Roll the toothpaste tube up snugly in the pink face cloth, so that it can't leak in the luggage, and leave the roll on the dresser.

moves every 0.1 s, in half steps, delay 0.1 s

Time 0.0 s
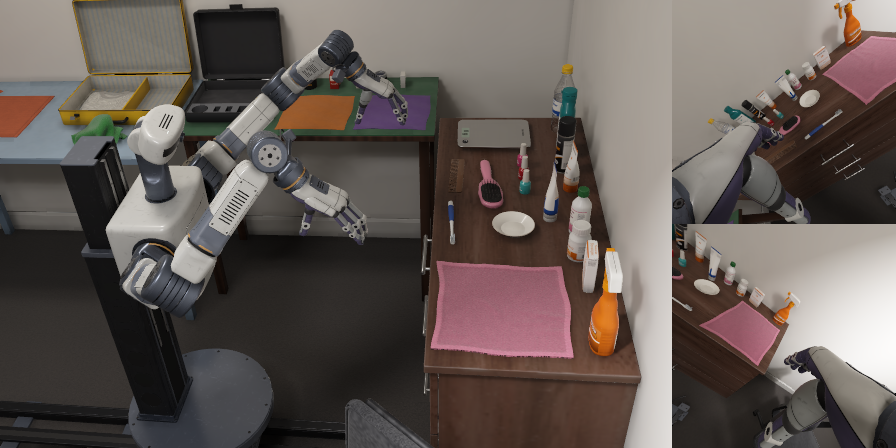C536 R480728555500600500599500486096t515488623i521606624m504606625r487607622l472604602e403735529 L510743692500600500401500514096t515512623i521394624m504394625r487393622l472396602e443743747

hold
B504500497
B514500488
B527500475
B540501464
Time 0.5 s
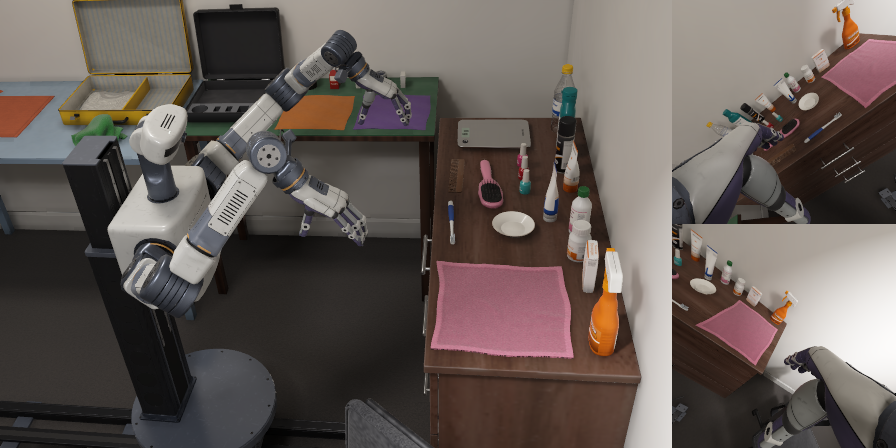C536 R481727550500600500598499482096t515488623i521606624m504606625r487607622l472604602e404734526 L517742686501600500402501518096t515512623i521394624m504394625r487393622l472396602e452743743

B550502456
B557504450
B559507447
B559508447
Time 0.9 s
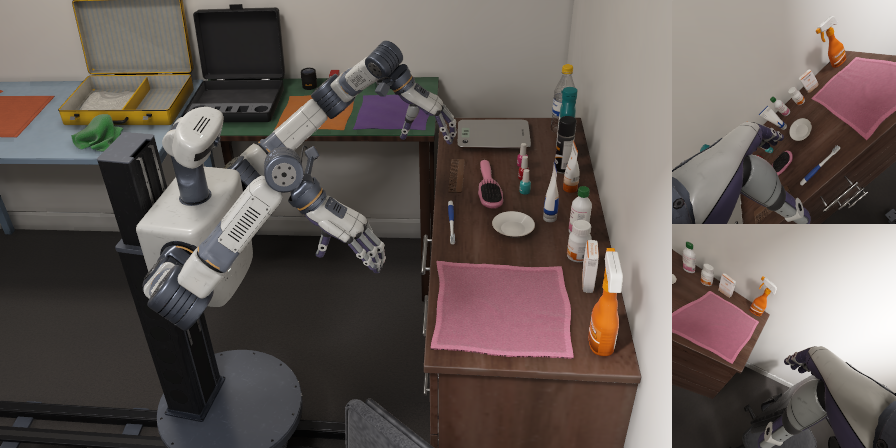C536 R491728530500600500595500467096t515488623i521606624m504606625r487607622l472604602e409735518 L546743659500600500405500533096t515512623i521394624m504394625r487393622l472396602e490743725

B555510451
B548512456
B538510465
B526507475
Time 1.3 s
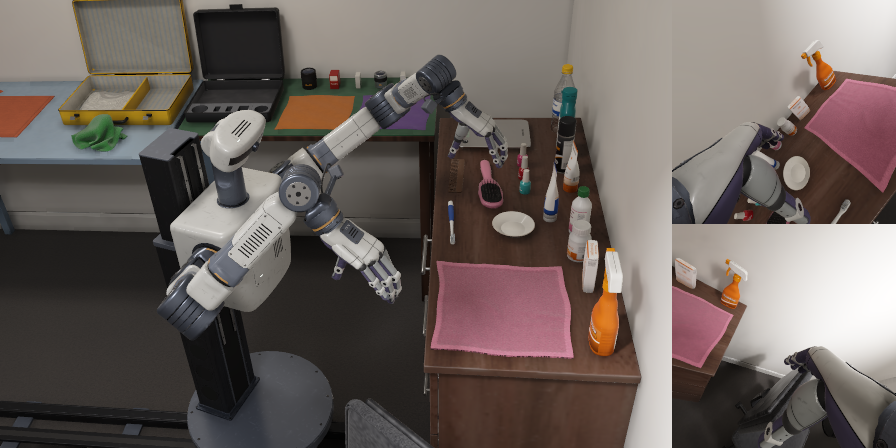C536 R497728513500600500589500455096t515488623i521606624m504606625r487607622l472604602e414735513 L569743634500600500411499545096t515512623i521394624m504394625r487393622l472396602e522743708

B512504488
hold
hold
hold
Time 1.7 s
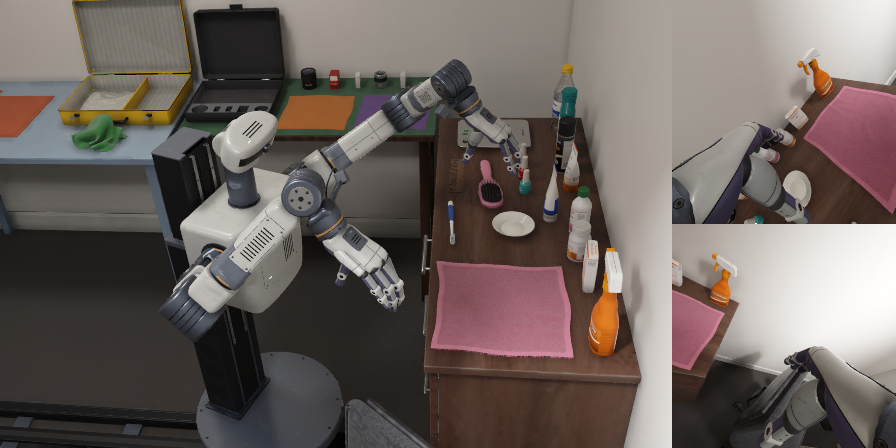C536 R496728511500600500588500453096t515488623i521606624m504606625r487607622l472604602e414735512 L571742630500600500412500547096t515512623i521394624m504394625r487393622l472396602e526743705

hold
hold
hold
hold
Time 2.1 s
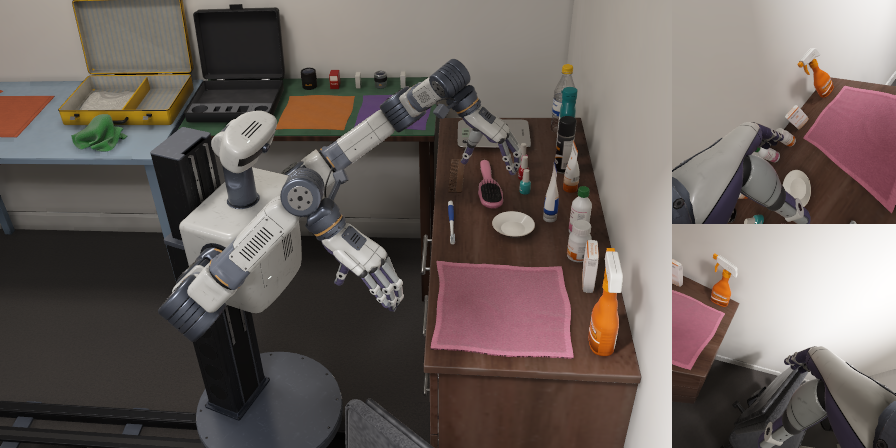C536 R497728511500600500588500453096t515488623i521606624m504606625r487607622l472604602e414735512 L571743630500600500412500547096t515512623i521394624m504394625r487393622l472396602e526743705

L515502515507496497500t500494501i500506501m500507500r500507500l500505503
L533506529517490495500t500489501i500512501m500512500r500512500l500509505
L544508540525486493500t500488501i500514501m500512500r500512500l500509504
L551508547529484492500t500487500i500512500m500512500r500512500l501510504
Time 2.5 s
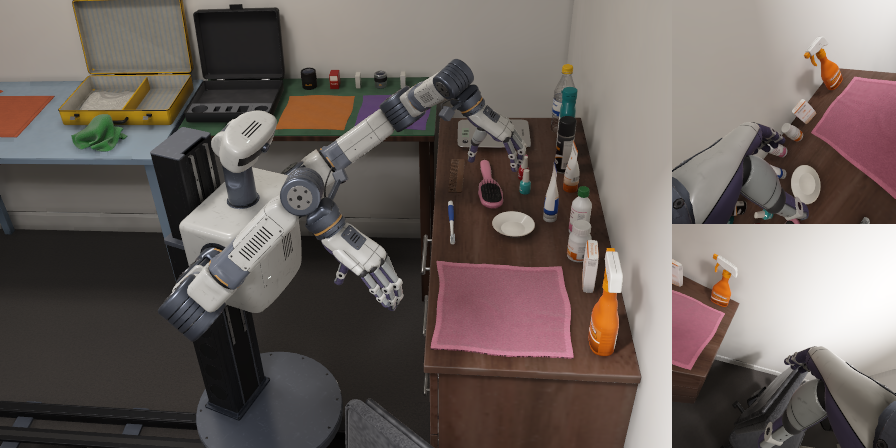C536 R497728511500600500588500453096t515488623i521606624m504606625r487607622l472604602e414735512 L577744636503599511409498541082t515502624i521406626m504405625r488404622l472404607e526742703

L555510550530482489500t500488500i500511500m500512500r500512500l501508503
L555510550530482489500t500496500i500501500m500501500r500506500
L555512550530482489500t501482499i500509500m500505500r500506500l500506501e499490487
L559514550530482489500t500495500i500502500m500502500l500505500e500492485
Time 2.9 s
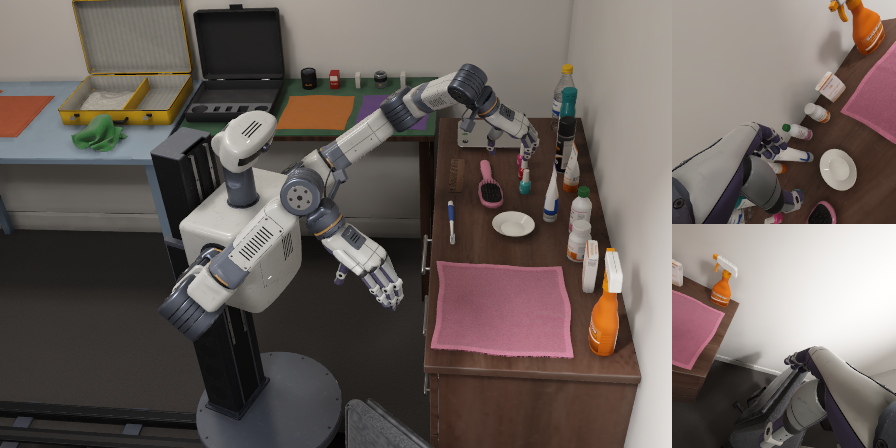C536 R497728511500600500588500453096t515488623i521606624m504606625r487607622l472604602e414734512 L589746648507594534404497528062t515490624i521415626m504412625r488415622l473413610e526740700

L564516551528484490500t501481498i500511499m500508499e505500481
L573524551529484492500t499505500i500500499m500503500e507506477
L579536540523488492500i500499500
L581544530515492494500
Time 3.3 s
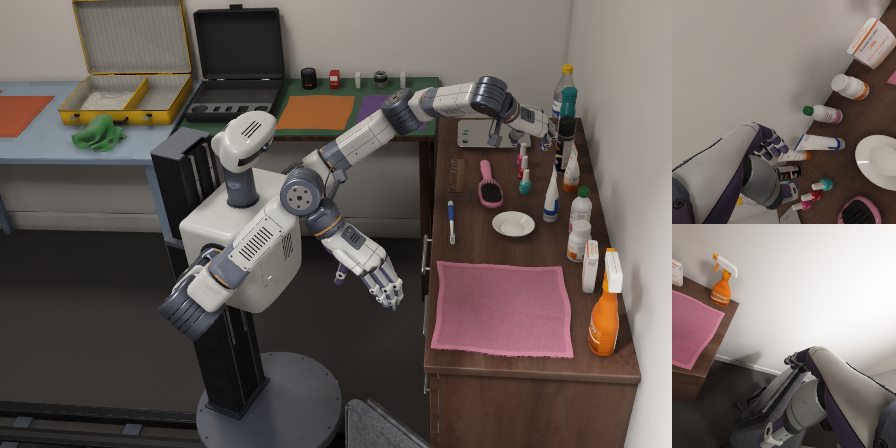C536 R496728511500600500588500453096t515488623i521606624m504606625r487607622l472604602e414734512 L604751659508585552401499516051t515484624i521420625m504418625r488417622l473416609e528741695

L569542518507496497500
L552534508
L528520503
hold
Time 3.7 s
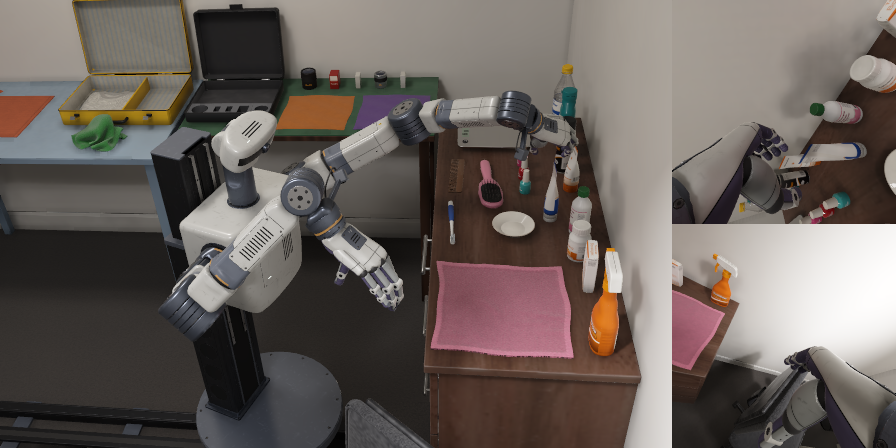C536 R497728511500600500588500453096t515488623i521606624m504606625r487607622l472604602e414734512 L616758662507583555401499514055t515488624i521418625m504418625r488417622l473416609e530745690

hold
L499500498
hold
hold
L504522500500496500500t500495500i500505500m500505500r500505500l500505500
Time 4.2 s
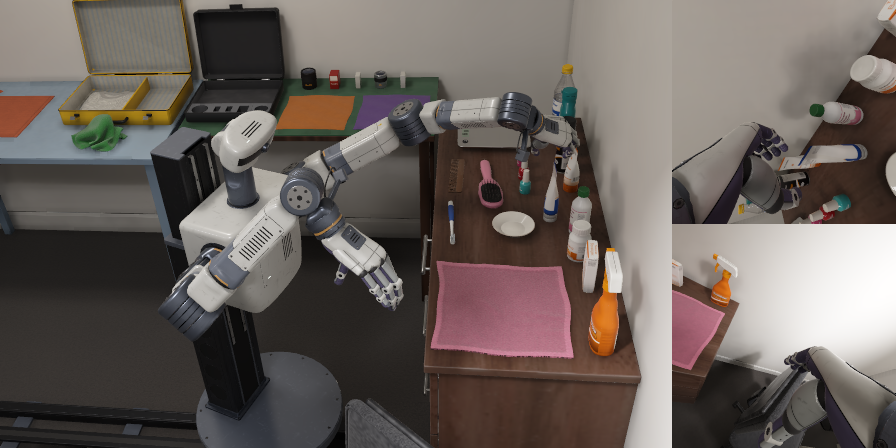C536 R497728511500600500588500453096t515488623i521606624m504606625r487607622l472604602e414734512 L616758662508583555401500514055t515488624i521418625m504418625r488417622l473416609e530745690

L508542499500492500500
L508552499500492500500t500495500i500505500m500505500r500505500l500505500
L506552499t500496500i500505500m500505500r500505500l500505500
L502548499500498500500t500496500i500505500m500505500r500505500l500505500
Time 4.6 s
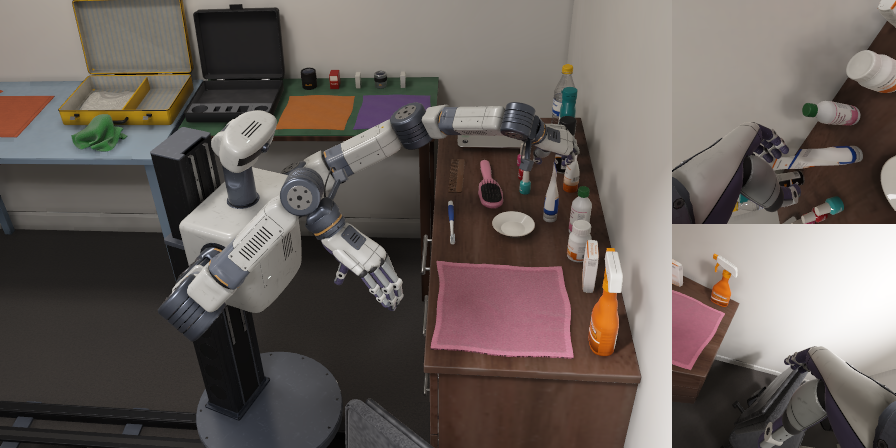C536 R497728511500600500588500453096t515488623i521606624m504606625r487607622l472604602e414734512 L617766661506583556400500510045t515483624i521424626m504423625r488423622l473422609e532750691

L500544500t500496500i500505500m500505500r500505500l500505500e502512514
L500542500t500496500i500506500m500505500r500505500l500505500
L500538500t500496500i500506500m500505500r500505500l500505500
L500526500t500496500i500506500m500505500r500505500l500505500
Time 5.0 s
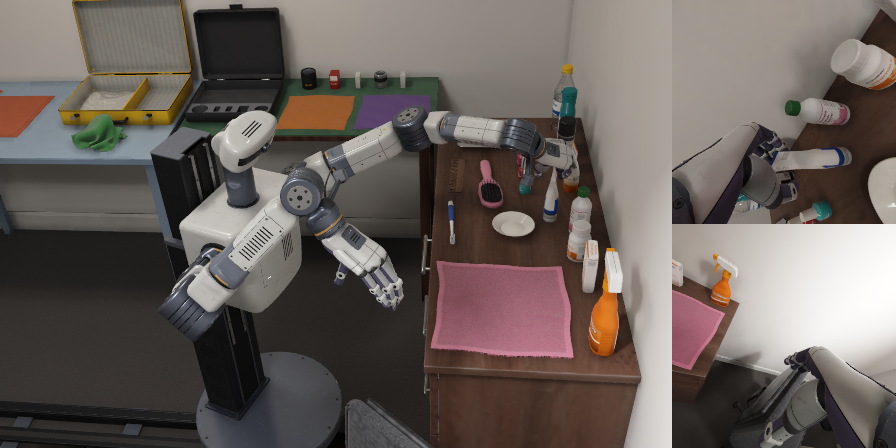C536 R496728511500600500588500453096t515488623i521606624m504606625r487607622l472604602e414735512 L617776661505583556400500509034t515479624i521431626m504430625r488429622l473428609e533753694

Lt500496500i500506500m500505500r500505500l500505500
Lt500496500i500506500m500505500r500505500l500505500
Lt500496500i500506500m500505500r500505500l500505500
Lt500495500i500506500m500505500r500505500l500505500
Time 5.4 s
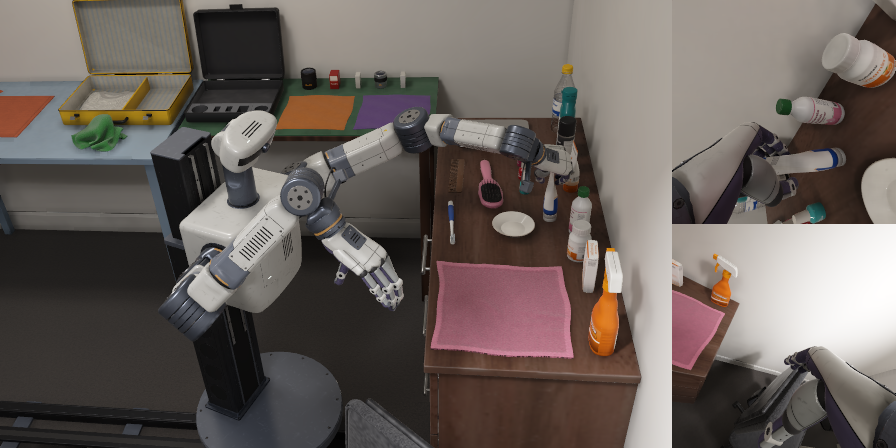C536 R496728511500600500588500453096t515488623i521606624m504606625r487607622l472604602e414735512 L617778661505583556400500509022t515474624i521438626m504436625r488436622l472435609e533753694

Lt500495500i500506500m500505500r500505500l500505500
Lt500495500i500507500m500505500r500505500l500505500
Lt500500499i500502499m500505500r500505500l500505500
Lt500500499m500505500r500505500l500505500
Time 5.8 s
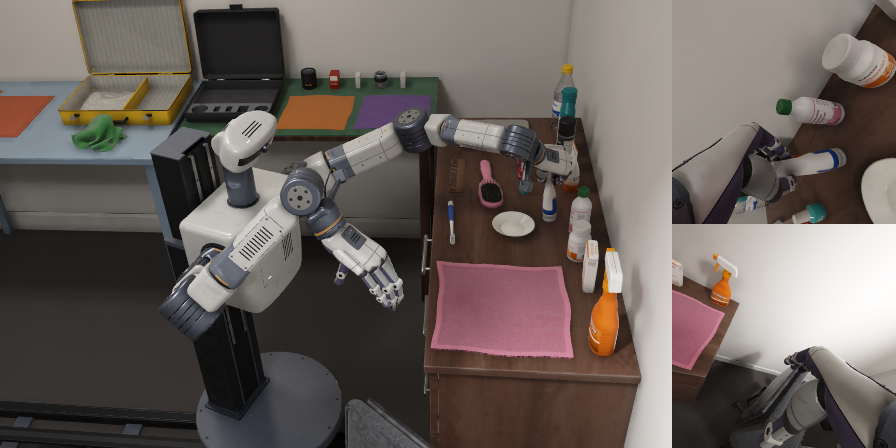C536 R497728511500600500588500453096t515488623i521606624m504606625r487607622l472604602e414734512 L617778661505583556400500509013t515471625i521443627m504442626r488442622l472441609e533753694

Lm500506500r500505500l500505500
Lt500497500i500503500m500500499r500506500l500505500
Lt501491499i500506499m500500499
R501502502t500505501i500495501m500494500r500494500l500496502 L500494500t501484496i499509497m500502498
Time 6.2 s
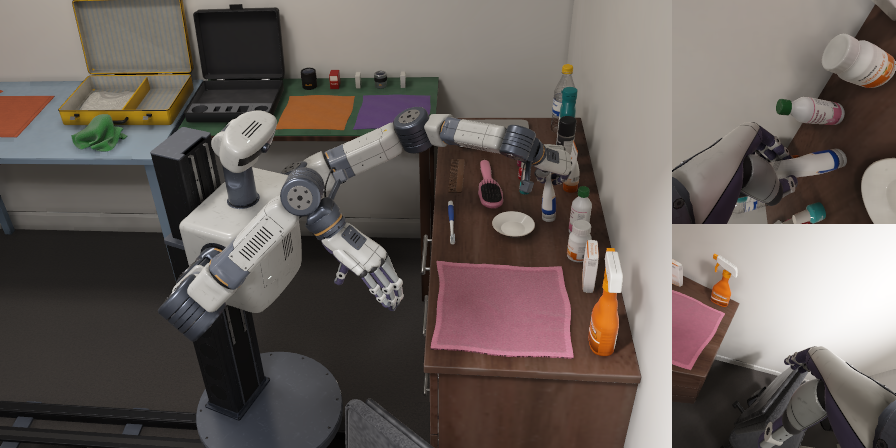C536 R497728511500600500588500453096t515488623i521606624m504606625r487607622l472604602e414735512 L617778661505583556400500509013t515472624i521443626m504445626r488448622l472447609e533753694

R510516513500498500500t500512501i500488501m500488500r500488500l500491505 L498470495t501481494i499510496m500504498
R521532523500494500500t500513501i500486501m500488500r500488500 L493440488r500503498
R530548533500492500500t500513500i500489500m500488500r500488500l501494503 L485420476496500500500i499513496m500506498r501504498l500502500
R536558541500492500500t500512500i500489500m500488500r500488500l501492503 L475418463492500501500t501483495i499513495
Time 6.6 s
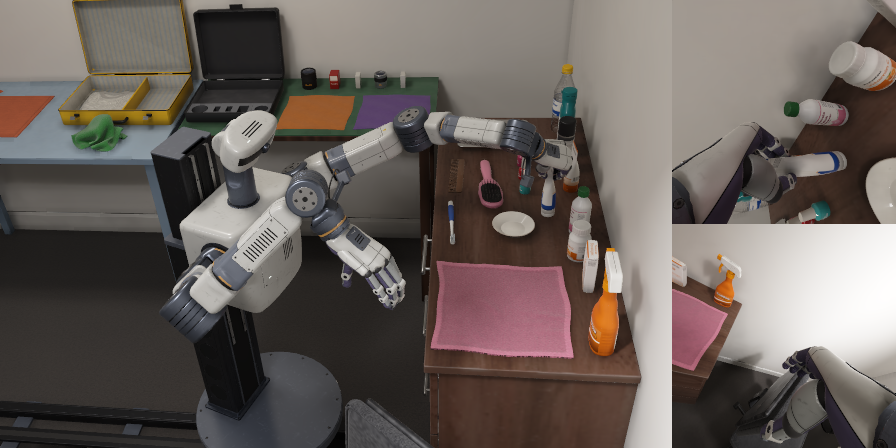C536 R500732515500600500590500456078t515500624i521592626m504594625r488594622l472596607e416737511 L616770660505583555400500509010t515469624i521443626m504445625r487450622l472448609e532749690

R540562546500490500500t500512500i500489500m500488500r500488500l500490502 L461442441481500502500r501502499
R541562548500490500500t500513500i500489500m500488500r500488500l500489501 L451476423472500501500i500513495e491482491
R541562548502490499500t500511500i500488500m500488500r500488500l500488500 L445498415469500503500e496492500
R541562548502490499500t500509500i500495500m500495500r500495500l500489500 L442508414467500504500e501502502
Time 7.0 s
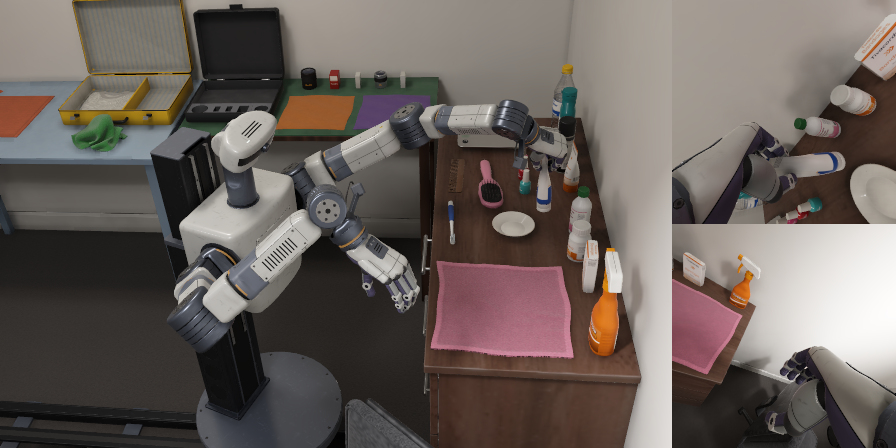C536 R508746525500600500593500462048t515515624i521579626m504579625r488579622l473583609e420741510 L607760645504591541400501509010t516470624i521444626m504446625r488451621l472450609e530745687

R540562546500490500500t500502500i500495500m500495500r500495500l500494500 L442514414467500504500e503508503
R542564545500490500500t500502500m500497500l500496500 L442516414465500505500e503510503
R540562546500490500500t500502499i500496499m500498499 L443514416465502505500t500482494m501504498r500501500
R540562546500490500500t501511498i500493499m500497499l500499500 L442512414465502505500
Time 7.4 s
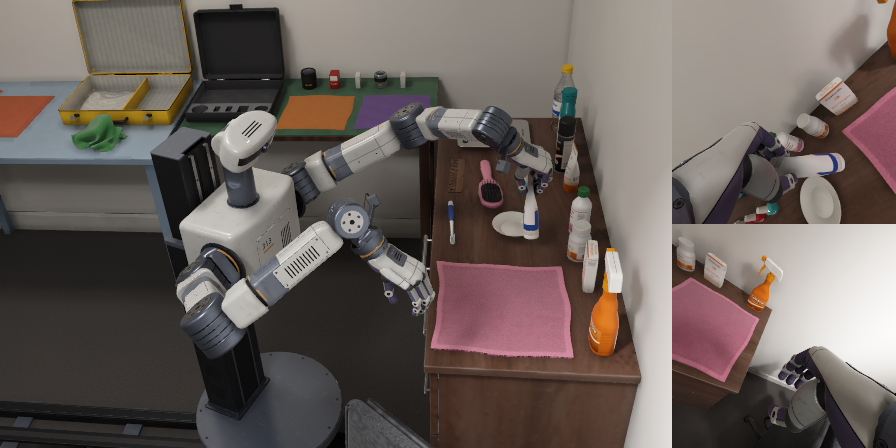C536 R517760535500600500595500469036t515521624i521572626m504572625r488573622l472574609e426745510 L595764626502599517400500510010t516470624i521444626m504446625r488450621l472450609e531747687

R540562546500490500500t500503500i500498500m500499500 L442514414467500504500
R540562546502490499500t500507499i500496500m500497500 L442514414467500504500e506514493
R540562546501490497500t499495501i500504501m500500501 L442516414465502505500e507516495
R540562546499490498500i500503500 L443516416465502505500e508518492
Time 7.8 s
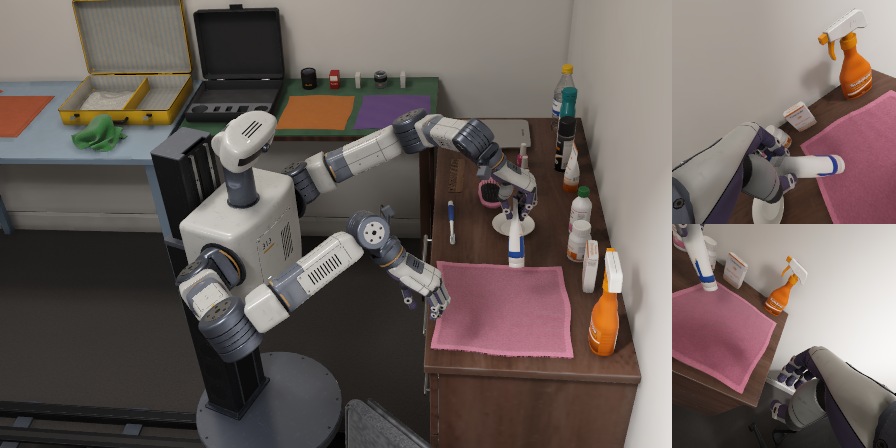C536 R526773545500600500597500477026t515528623i521567625m504570625r488572622l472574609e434749511 L582767606499600492401500510010t516469624i521444626m504446625r488450622l472450609e533751686

R538560547500490500500 L444524418467500504500e510522487
R536558543500490500500m500501500 L448532422471500504500e509526485
R531548535500492500500e530512513 L459540437477500503500e510528489
R522534525 L472538457484500503500e508526494
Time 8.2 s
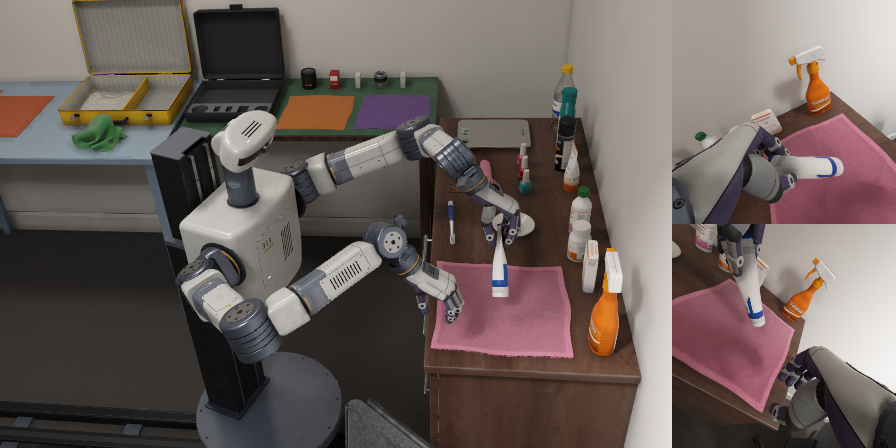C536 R534786555500600500599500484033t515523624i521571625m504571626r488572622l472574609e442753514 L570773587497595470401500511010t515469624i521444626m504446625r488450622l472450609e535756683

R513516514 L486524478e504516500
R504506505
hold
R497500499500498500500 L498498501
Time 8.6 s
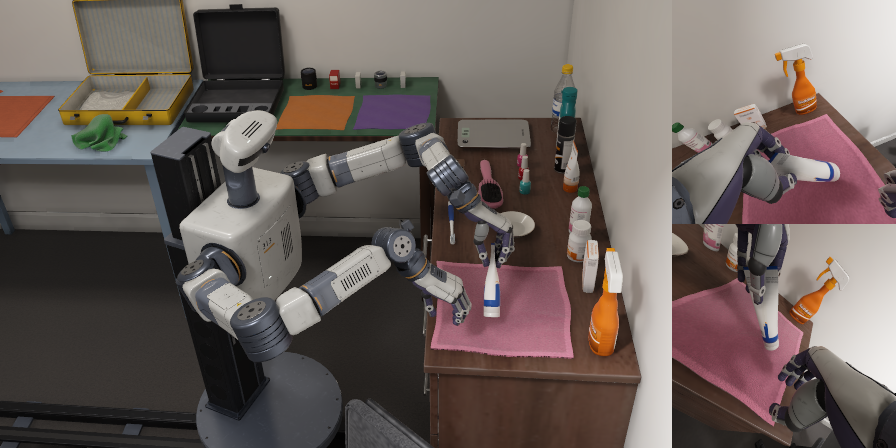C536 R537790557500600500599500485033t515523624i521571625m504571625r488572622l472574609e444753514 L568777583496594465401500511010t515469624i521444626m504445625r488451622l472450609e535758682

L500498500497500499500
hold
hold
L500522504
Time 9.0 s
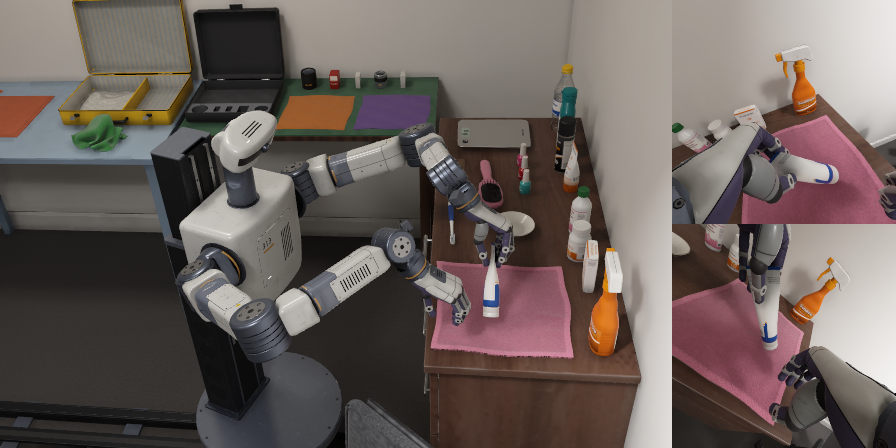C536 R536790557500600500599500486033t515523624i521571625m504571625r488572622l472574609e444753514 L568777583496593464401500511010t515469624i521445626m504445625r488451622l472450609e535758682

L501544508
R502502499 L500554515499500494500
L498552521499500487500t500482495r500502499
R499502498 L494552522499500478500
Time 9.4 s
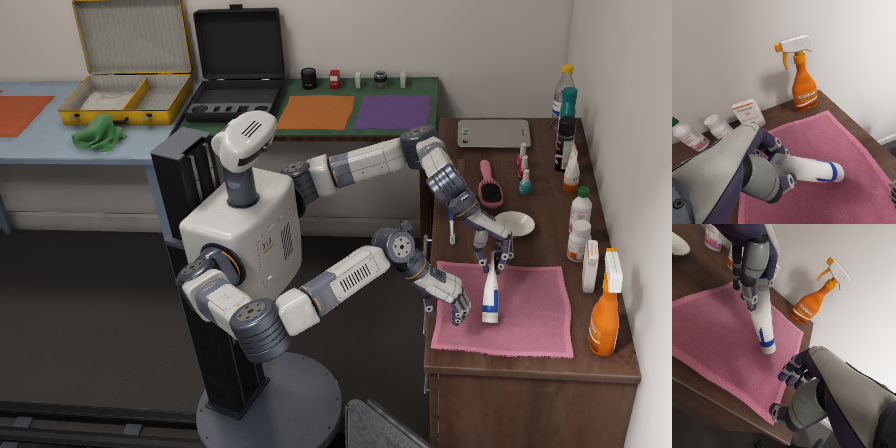C536 R537790557500600500599500486033t515523624i521571625m504571625r488572622l472574609e444753514 L568785585500593463401504511010t515469624i521445626m504445626r488449622l472450609e537763688

L495550519498500470500t500483495r501505497e500520535
R501502497 L496548515496500467500
R501502497 L498540510496500467500
L501534506497500469500
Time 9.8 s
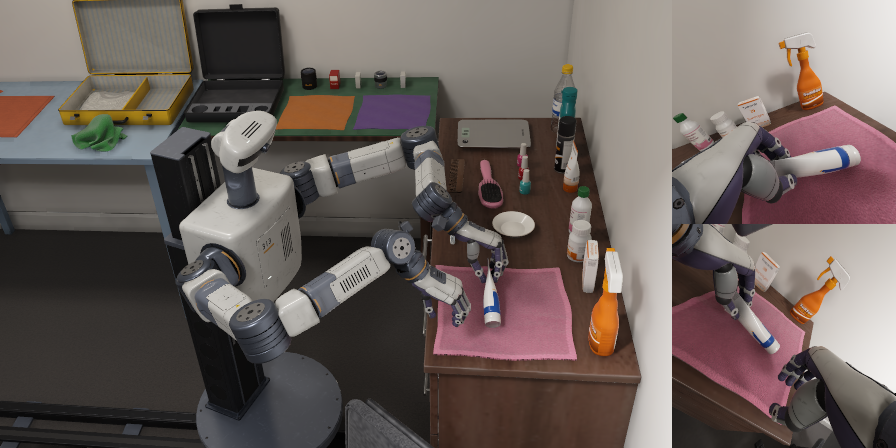C536 R537790557500600500599500486033t515523624i521571625m504571625r488572622l472574609e444754514 L567796589520590461404526510010t515470625i521445626m504447625r488449622l472450609e537769694

R501502497 L502526505499500472500
L502516504
L501506502500500496500
Lt500481494i499510496m500503499r500503498
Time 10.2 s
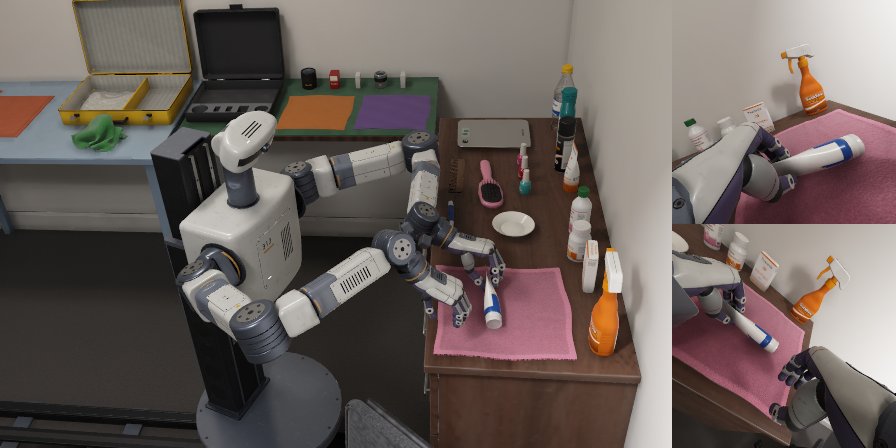C536 R537790556500600500599500486033t515523624i521571625m504571625r488572622l472574609e444754514 L568800590533585460409540510010t515470625i521445626m504447625r488449622l472450609e537772696

hold
Lt500486496i499508497m500502499r500502499
L500498500t500495499i500503499m500501499r501501500
L497494499t500501500i500499500m500499500r500499500l500499500
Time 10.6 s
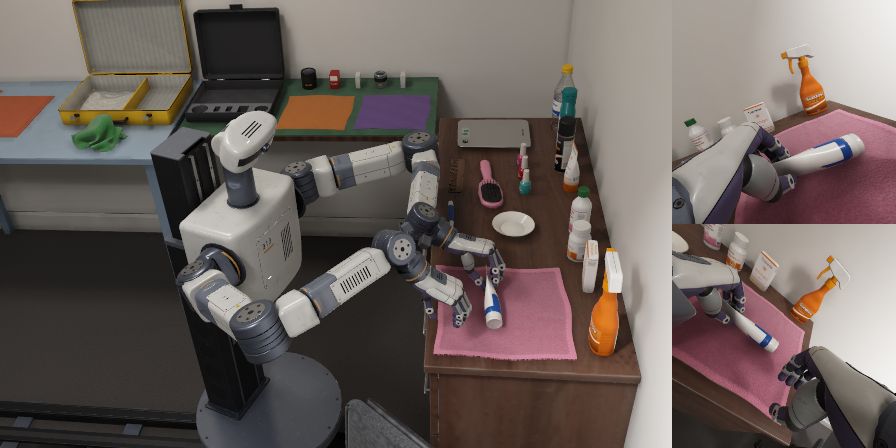C536 R537790556500600500599500486033t515523624i521571625m504571625r488572622l472574609e444754514 L568800590533585460409541510010t515470625i521445626m504446625r487449621l472450609e537772696

L491486500t500503500i500497500m500497500r500497500l500496500
L486476502t500505500i500495500m500495500r500495500l500495500
L480470504t500512499i500483499m500484500r500481501l500478500e496476502
L476466506503500501500t500508500i500486500r500483500l500481500
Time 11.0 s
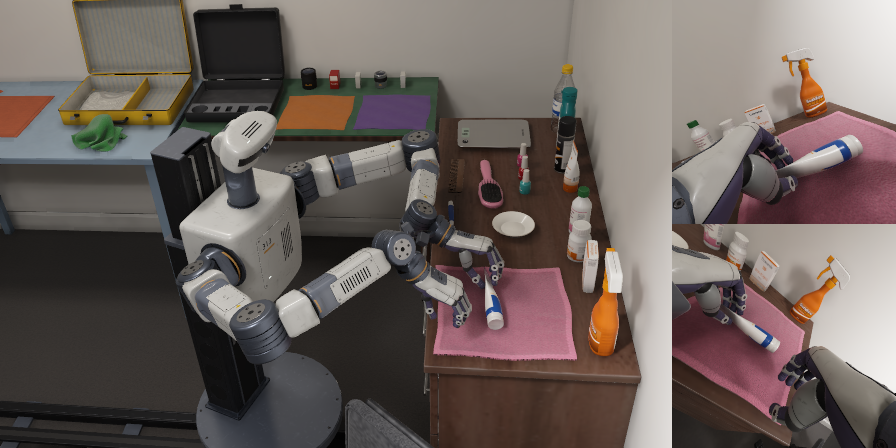C536 R537790556500600500599500486033t515523624i521571625m504571625r488572622l472574609e444754514 L566796590534585460409541510019t515475625i521441626m504442625r488445622l472445609e537769696

L472468517510498507500t500502500i500491500m500489500
L466476528515498513500t500497500r500495499l501494499
L464484538519498518500
L465494544525498522500
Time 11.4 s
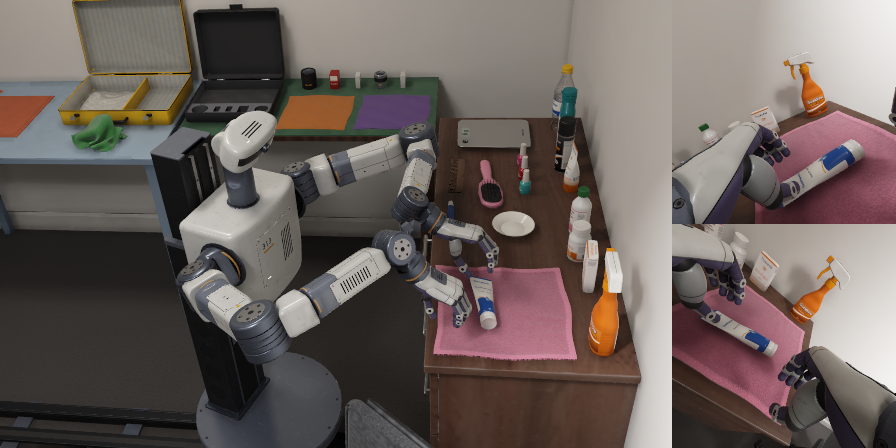C536 R537790556500600500599500486033t515523624i521571625m504571625r488572622l472574609e444754514 L559791595528590467407534512036t515479625i521429626m504429625r487429621l472427609e535763697

L467498545526498524500
L467498545526498524500
L467498545525498522500e491474510
L469498544525498522500
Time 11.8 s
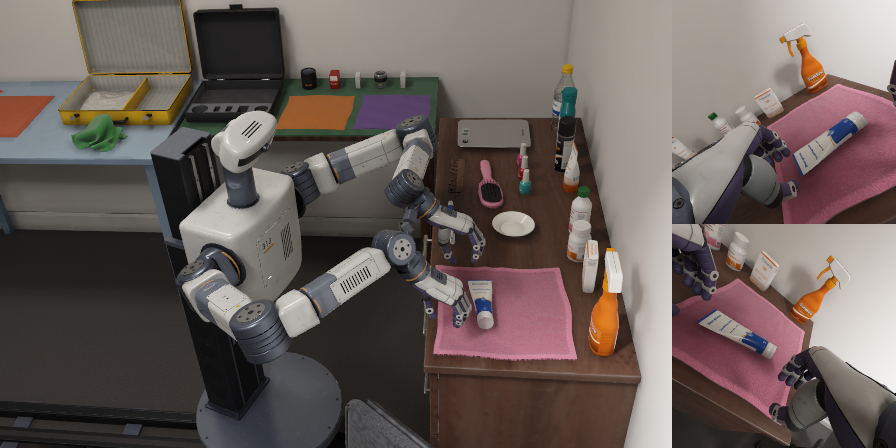C536 R537790556500600500599500486033t515523624i521571625m504571625r488572622l472574609e444754514 L551790606513598485402515515035t515478624i521429626m504429625r487428621l472426609e534759699

L473498538521498519500
L479500527517498514500
R500500500 L489500516
L495500504503500503500
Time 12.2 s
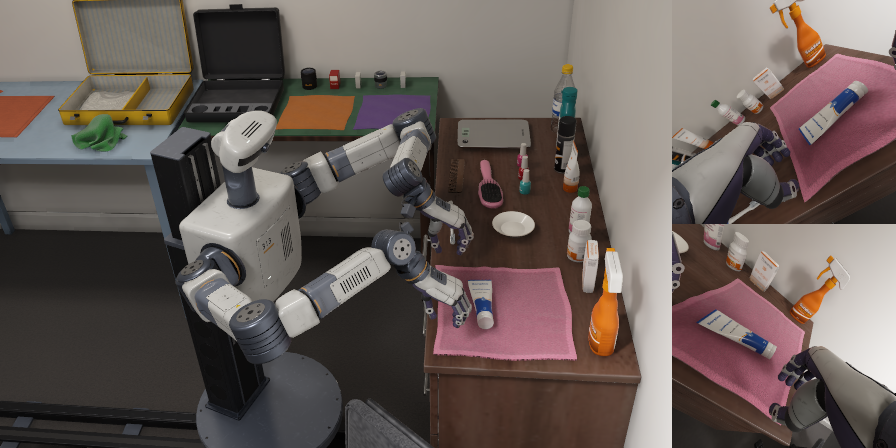C536 R537790556500600500599500486033t515523624i521571625m504571625r488572622l472574609e444754514 L545790614501600499401501515035t515478624i521429626m504429625r487428621l472426609e533756700

hold
hold
R501502497 L501502497
R500514485500498500500 L498514490500496500500
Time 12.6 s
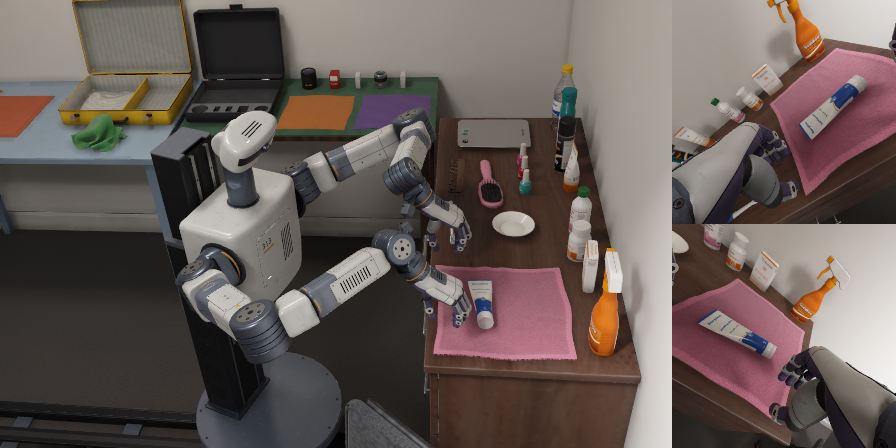C536 R537790556500600500599500486033t515523624i521571625m504571625r488572622l472574609e444754514 L545790614500600500401500515035t515478624i521429626m504428625r487428621l472426609e533756699

R499530472500494500500 L495530483500492500500
R498538477 L495538485
R500536491 L499536494
R501530502 L501530502
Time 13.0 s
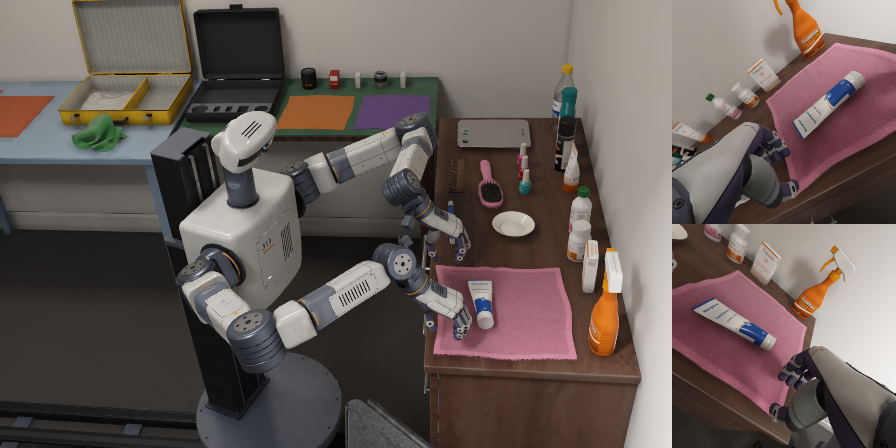C536 R536797552500600500599500488033t515523624i521571625m504571625r488572622l472574609e442758511 L544797611500600500401500511035t515478624i521429626m504428625r487428621l472426609e534759696

R501524502 L501526502
R500520500 L499522498
R500516500 L499516498
R500510500 L500510500
